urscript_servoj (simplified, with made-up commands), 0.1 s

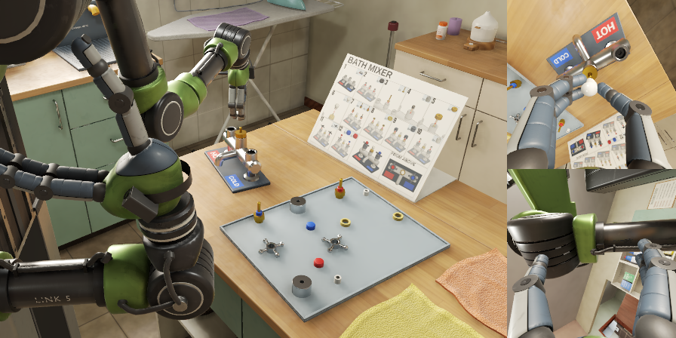R joints 2 -44 135 0 95 0, 76 -219 1464, -72 3 69, -69 2 -72, 126, tips 0 -75 146, 12 74 147, -12 74 147. L joints 57 6 98 -11 -66 -163, 329 640 1041, 0 0 -100, 30 95 0, 15, tips 0 15 145, 12 -16 146, -12 -17 146. Torso joints 843. Base. Camera 220 -660 1666, 10 84 -53, 99 -11 0
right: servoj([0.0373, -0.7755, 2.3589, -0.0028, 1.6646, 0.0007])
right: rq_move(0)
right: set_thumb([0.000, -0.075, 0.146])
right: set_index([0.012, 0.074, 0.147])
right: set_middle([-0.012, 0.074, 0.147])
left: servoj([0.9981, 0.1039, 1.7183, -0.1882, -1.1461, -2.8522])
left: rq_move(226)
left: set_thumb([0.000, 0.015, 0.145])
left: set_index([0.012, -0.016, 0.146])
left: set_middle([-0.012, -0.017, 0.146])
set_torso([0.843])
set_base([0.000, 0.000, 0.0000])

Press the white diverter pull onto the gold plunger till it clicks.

left: servoj([1.0086, 0.1073, 1.7002, -0.1617, -1.1395, -2.8558])
left: rq_move(254)
left: set_thumb([0.000, 0.006, 0.142])
left: set_index([0.012, -0.006, 0.143])
left: set_middle([-0.012, -0.006, 0.143])
set_base([0.000, 0.000, -0.0001])
